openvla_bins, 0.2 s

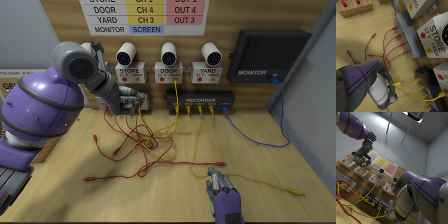R 119 185 411, -9 -38 92, -3 -92 -39, 12, tips 17 28 107, 17 67 108, 6 43 74, -10 40 66. L -81 -26 466, 83 15 53, 52 -55 -66, 1, tips 18 -34 107, 19 -55 109, 6 -45 63, -10 -43 55. Base. Head 0 43. Camera 515, 0 -74 -68

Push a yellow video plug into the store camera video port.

128 128 128 128 128 128 33 128 128 128 128 128 128 128 128 128 128 128 128 110 104 147 115 136 89 0 128 128 128 128 128 128 128 128 128 128 128 128 128 128 128 128 128
